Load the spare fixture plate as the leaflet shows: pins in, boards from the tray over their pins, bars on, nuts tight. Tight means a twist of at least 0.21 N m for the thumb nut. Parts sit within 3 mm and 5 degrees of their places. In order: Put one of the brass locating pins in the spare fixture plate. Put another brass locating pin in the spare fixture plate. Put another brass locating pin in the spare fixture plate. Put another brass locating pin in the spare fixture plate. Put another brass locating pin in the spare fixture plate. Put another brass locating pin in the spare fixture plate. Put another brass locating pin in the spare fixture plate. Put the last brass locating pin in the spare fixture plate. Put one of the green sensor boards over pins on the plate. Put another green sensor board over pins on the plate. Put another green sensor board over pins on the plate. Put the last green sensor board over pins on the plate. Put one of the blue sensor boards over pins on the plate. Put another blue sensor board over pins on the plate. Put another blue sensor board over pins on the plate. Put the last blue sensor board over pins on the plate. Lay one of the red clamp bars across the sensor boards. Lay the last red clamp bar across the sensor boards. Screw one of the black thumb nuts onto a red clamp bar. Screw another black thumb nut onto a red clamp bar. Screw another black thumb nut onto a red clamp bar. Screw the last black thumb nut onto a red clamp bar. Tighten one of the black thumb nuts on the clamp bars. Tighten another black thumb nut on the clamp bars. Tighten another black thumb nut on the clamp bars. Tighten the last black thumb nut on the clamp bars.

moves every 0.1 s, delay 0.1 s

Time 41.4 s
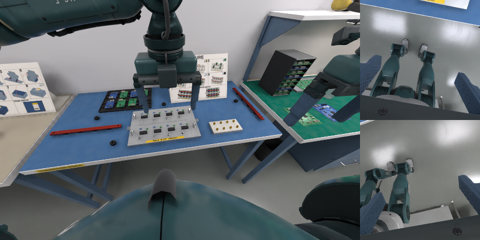C546 R576548301500600500599500512110e628502247 L496552314500600500599500511110e423507300

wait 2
R502500500500501500500
R505500500500502500500
R508501501501503500500e502504494
R511501501501504500500e502504492
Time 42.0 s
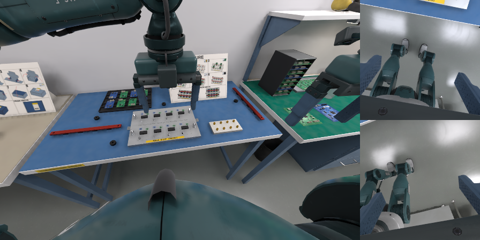C546 R577548301500600500600500510110e628503246 L496552314500600500599500511110e423507300

R513501500501505500500e503506491
R515502500502506500500e504510490
R517503500502507500500e504511489
R519504500501507500500e505513489
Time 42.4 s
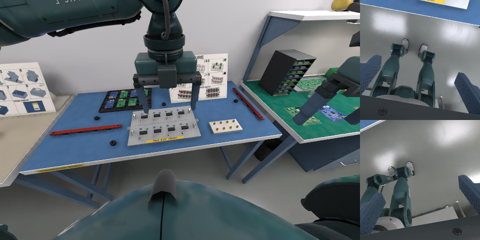C546 R584549301499600503600501501110e630506242 L496552314500600500599500511110e423507300

R520505499501507500500e505515490
R520507499501507500500e505516490
R519508499501507500500e505518491
R518510499500507501500e505520493
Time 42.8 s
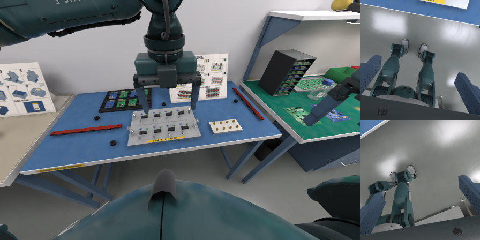C546 R592552301499600505600502490110e632513238 L496552314500600500599500511110e423507300

R518511499500507501500e505521494
R516512500500506501500e505521495
R514513500499505500500e504520500
R512513501499505500500e504521501
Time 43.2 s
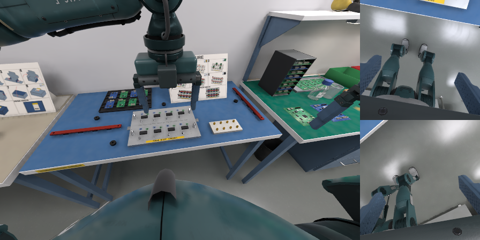C546 R600557301497600505598504481110e634522235 L496552314500600501599500511110e423507300

R510512502499504500500e503519504
R509512502499503500500e503519504
R508512503499503500500e502517506
R506511504499502500500e502515506
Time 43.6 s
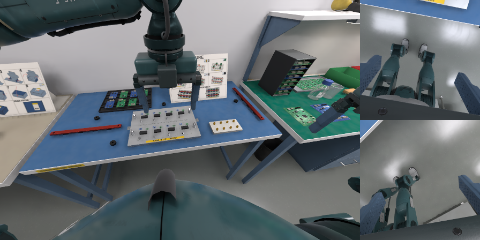C546 R604562302497600503597504475110e636531235 L496552314500600501599500511110e423507300

R504510503498501499500e502513507
R503509503499501498500e502511506
R503507503499501499500e501508507
R503506503499501499500e502506506
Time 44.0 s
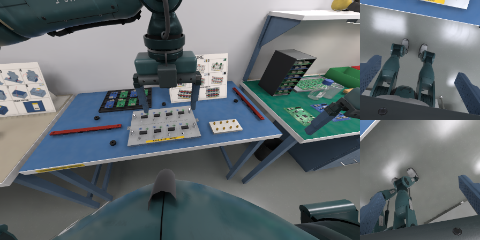C546 R606566303498600501596502473110e636537238 L496552314500600500599500511110e423507300

R502505503e501505505
R501504503500500499500e500505505 Le500500500
R501503502e499505504
hold
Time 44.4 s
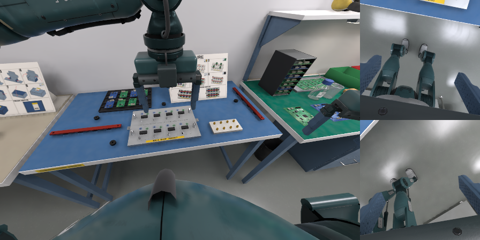C546 R607568304499600500596501472110e637539240 L496552314500600500599500511110e423507300

R500501500499500500500
R500500500
hold
hold
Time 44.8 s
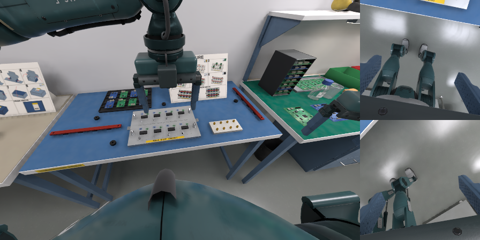C546 R607569305500600500596500472110e637540241 L496552314500600500599500511110e423507300

hold
B502498498
B506493494
B511487488
R502501501500500500500 B516481483
B520476478
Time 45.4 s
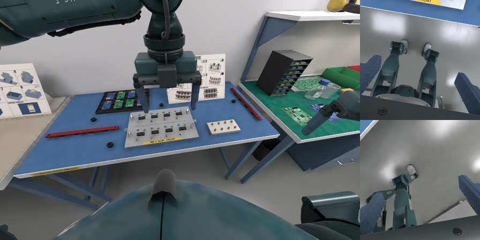C546 R607568305500600500596500472110e638540241 L496552315500600501599500511110e424507302

B523472474
B526468471
B528466469
B529464467
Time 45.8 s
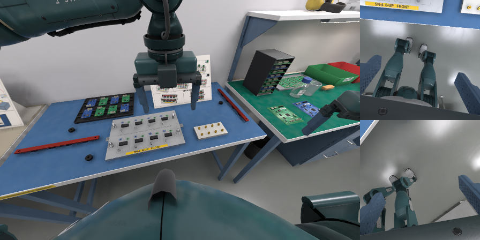C546 R607568305500600500596500472110e639540241 L496552314500600501599500511110e425507303

B529464467
B528465468
B527468470
B524471473
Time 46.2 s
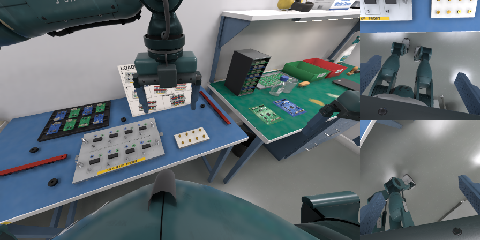C546 R607569305500600500596500472110e637540241 L496552314500600500599500511110e422507300

B521475477
B517480481
B513485486
B507491492
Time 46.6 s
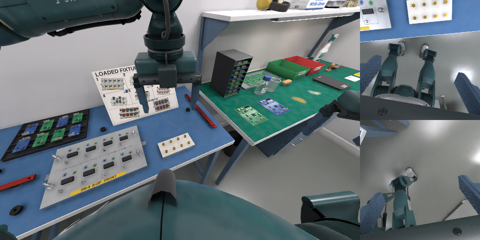C546 R607569305500600500596500472110e636540241 L496552314500600500599500511110e422507300

hold
hold
hold
hold
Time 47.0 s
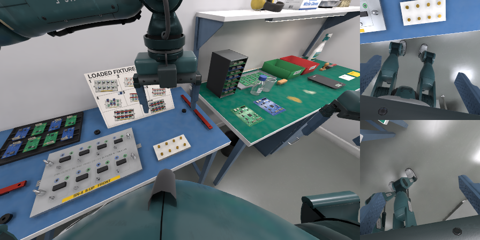C546 R607568305500600500596500472110e637540241 L496552314500600500599500511110e423507300

hold
hold
hold
L495509503500496500460
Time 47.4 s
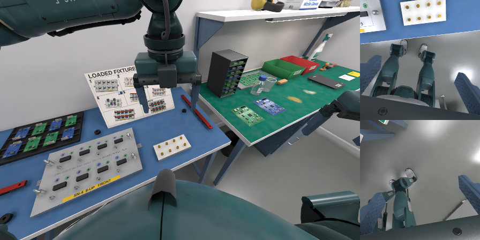C546 R607569305500600500596500472110e637540241 L496552314500600500599500511110e423507300

L490519507500493500460
L485532510500490500460
L483543512500488500460
L483550511500488500460
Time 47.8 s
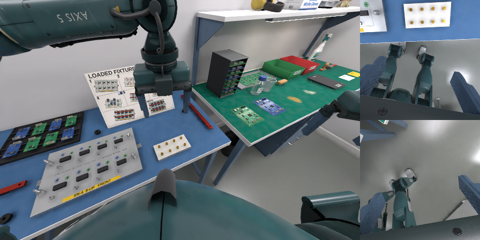C546 R607569305500600500596500472110e637540241 L492560317500600500598500520093e419511301

L485552510500490500460
L487553509500492500460e491523502
L489553507500493500460
L492554506500494500500
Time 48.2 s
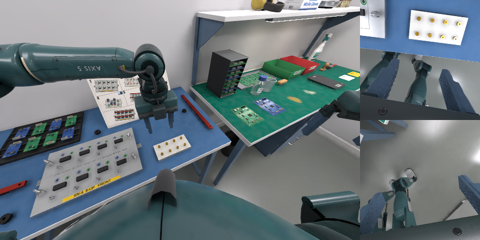C546 R607568305500600500596500472110e637540241 L486583322500600500594500535057e413522302

L493555505500495500500
L495554503500496500500
L497552502
L499541501501499500500
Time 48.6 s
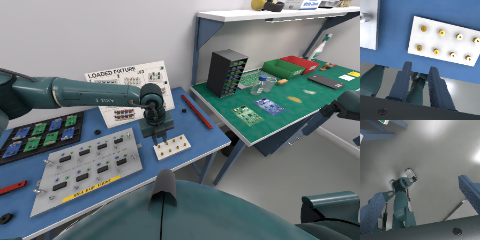C546 R607568305500600500596500472110e637540241 L482607324500600499590500543026e412535303

L499528500
L500514500
hold
L500500500
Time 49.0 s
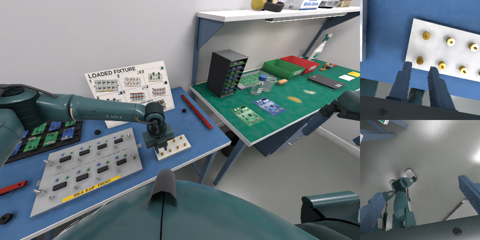C546 R607568305500600500596500472110e637540241 L482620324500600500590500544026e413542304

hold
L500501500
L499507500e502499501
L499513500e503504501
L499517500
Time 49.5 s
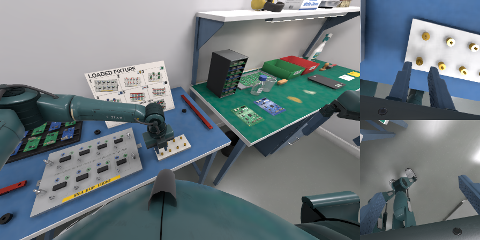C546 R607568305500600500596500472110e637540241 L482622324500600500590500543026e414542304

L499518500
L500513500
L500507500501500500475
L500503500
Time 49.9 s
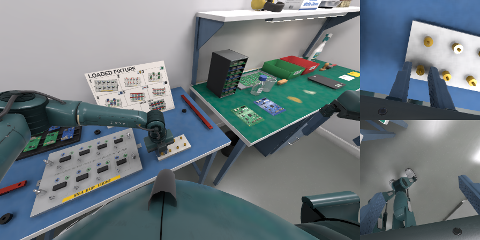C546 R607568305500600500596500472110e637540241 L482629324500600500590500543026e414546304

hold
hold
hold
hold
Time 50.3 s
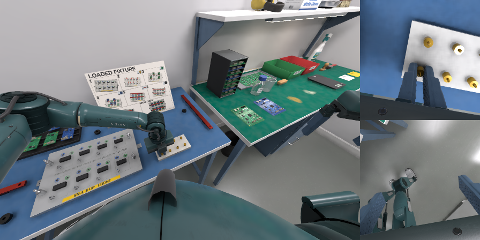C546 R607568305500600500596500472110e637540241 L482629324500600501590500543011e414546304

L500498500
L500490500
L497481500500499500500
L485474500
L469471500499498500500
